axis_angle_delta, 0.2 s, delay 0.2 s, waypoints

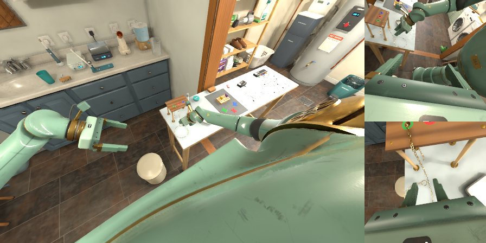R 479 -291 65, 55 12 -83, 14 -99 -6, 39. L 381 39 330, -29 -76 -58, -95 19 24, 110. Camera 80 -38 739, 48 -30 -82, -52 -85 0

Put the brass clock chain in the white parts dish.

right position: 3.2 0.4 -2.0; rotation: -0.13 -0.82 0.56 0.7; gripper: 3.1
left position: 0.0 0.0 0.0
